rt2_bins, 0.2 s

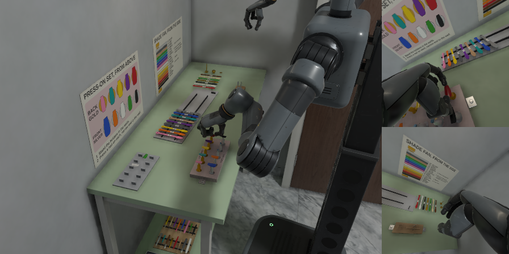R 436 -423 353, -1 0 -100, 97 -25 0, 22, tips 17 28 124, 25 66 125, 6 66 124, -13 40 66. L 414 102 53, 2 -14 -99, -94 -34 3, 13, tips 17 -25 108, 26 -65 109, 6 -44 71, -13 -41 63. Base. Camera -5 1107 790, 38 -75 -54, -89 -45 0

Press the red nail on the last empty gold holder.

0 128 128 128 128 128 128 197 128 128 128 128 128 128 128 128 128 128 128 128 128 128 128 128 128 128 213 128 130 128 128 126 128 128 128 128 128 128 128 128 128 128
